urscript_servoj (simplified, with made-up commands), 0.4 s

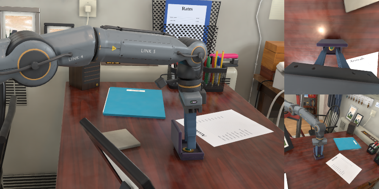R joints -63 75 22 -3 77 26, 483 763 813, 10 7 -99, -61 80 -1, 38. Torso joints 535. Camera 874 -100 1300, -52 78 -35, 82 57 7
servoj([-1.0931, 1.3020, 0.3863, -0.0593, 1.3471, 0.4525])
rq_move(179)
set_torso([0.535])

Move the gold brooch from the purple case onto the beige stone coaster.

servoj([-1.0932, 1.3139, 0.3775, -0.0596, 1.3421, 0.4578])
